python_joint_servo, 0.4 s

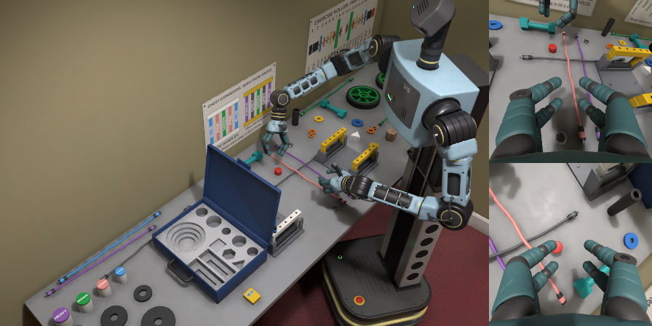R joints 9 52 -28 88 81 -57 1, 454 -274 107, 21 50 -84, 97 0 23, 38, tips 19 -27 131, 19 27 131, -19 28 131, -19 -28 131. L joints -11 24 -43 109 48 -39 56, 301 -60 123, 22 -80 -56, -89 -40 21, 24, tips 19 20 132, 19 -20 131, -19 -20 131, -19 20 131. Torso joints 832. Base. Camera 889 1167 1447, -15 -71 -68, -98 21 0
right.servo_j([0.158, 0.906, -0.497, 1.544, 1.416, -1.003, 0.014])
right.gripper.move(0.038)
right.move_thumb(0.019, -0.027, 0.131)
right.move_index(0.019, 0.027, 0.131)
right.move_middle(-0.019, 0.028, 0.131)
right.move_ring(-0.019, -0.028, 0.131)
left.servo_j([-0.198, 0.420, -0.742, 1.911, 0.843, -0.677, 0.972])
left.gripper.move(0.024)
left.move_thumb(0.019, 0.020, 0.132)
left.move_index(0.019, -0.020, 0.131)
left.move_middle(-0.019, -0.020, 0.131)
left.move_ring(-0.019, 0.020, 0.131)
torso.move(0.832)
base.move(0.000, 0.000, 0.000)

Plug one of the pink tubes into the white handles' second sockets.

right.servo_j([0.225, 0.928, -0.567, 1.520, 1.299, -1.079, -0.046])
left.servo_j([-0.080, 0.345, -0.800, 1.891, 0.669, -1.018, 1.176])
left.move_middle(-0.019, -0.020, 0.132)
left.move_ring(-0.019, 0.021, 0.131)
